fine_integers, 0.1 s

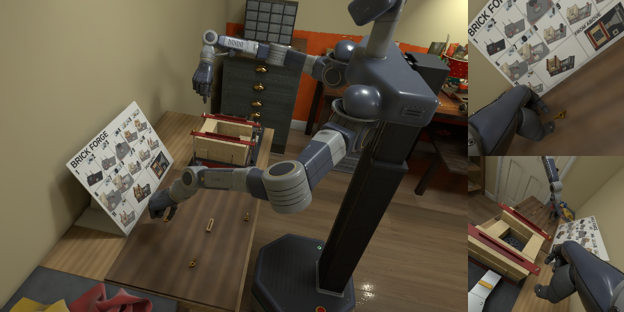R 591 -187 243, -6 0 -100, 0 100 0, 29, tips 15 17 124, 15 77 126, 6 44 74, -10 41 66, -21 39 60. L 587 332 54, 0 0 -100, -100 0 0, 8, tips 15 -30 124, 15 -63 126, 6 -43 74, -10 -40 66, -22 -39 59. Base. Camera 279 982 832, 12 -80 -59, -98 -20 8
59128,-18687,24258,-17,-30843,-27,2870,1465,1660,12448,1481,7708,12572,648,4351,7424,-1002,4051,6613,-2127,3930,5977,58682,33188,5368,22200,-22225,25,787,1522,-3022,12431,1518,-6287,12551,626,-4331,7408,-982,-4021,6600,-2152,-3924,5934,0,0,0

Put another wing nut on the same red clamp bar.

59125,-18673,24280,-18,-30843,-26,2817,1417,1745,12411,1482,7698,12570,650,4353,7390,-1004,4058,6610,-2055,3856,5913,58767,33012,4991,22191,-22242,20,755,1522,-3069,12464,1557,-6360,12576,635,-4368,7402,-999,-4028,6617,-2133,-3917,5984,2,-10,3
